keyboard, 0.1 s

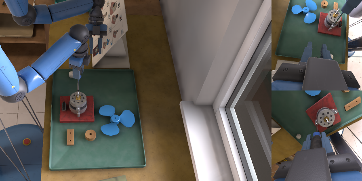R -91 1192 1044, -1 100 0, -28 0 -96, 28. L -27 1210 1201, 7 74 -66, -100 0 -10, 28. Base. Camera 1399, 10 77 63, 99 -13 0

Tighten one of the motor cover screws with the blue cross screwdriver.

R> x28
